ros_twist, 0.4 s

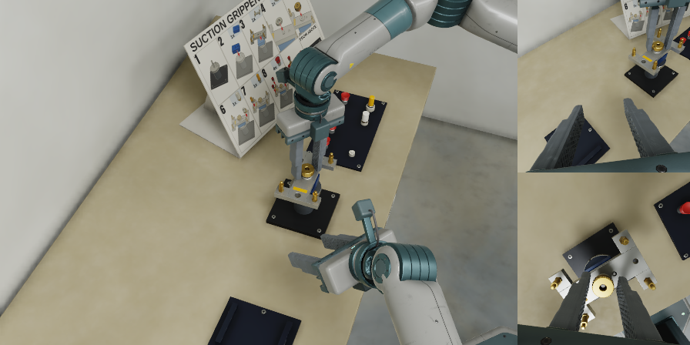R 672 -1 995, -1 0 -100, -65 -76 0, 38. L 582 264 1093, 60 -42 -68, -57 -82 0, 58. Base. Camera 428 942 2062, 23 -63 -75, -94 -35 1

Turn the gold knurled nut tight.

right_twist: {linear: {x: -0.001, y: 0.004, z: -0.001}, angular: {x: 0.00, y: 0.00, z: 2.06}}
right_gripper: {position: 0.038}
left_twist: {linear: {x: 0.000, y: 0.000, z: 0.000}, angular: {x: 0.00, y: 0.00, z: 0.00}}
left_gripper: {position: 0.058}
cmd_vel: {linear: {x: 0.000, y: 0.000}, angular: {z: 0.000}}
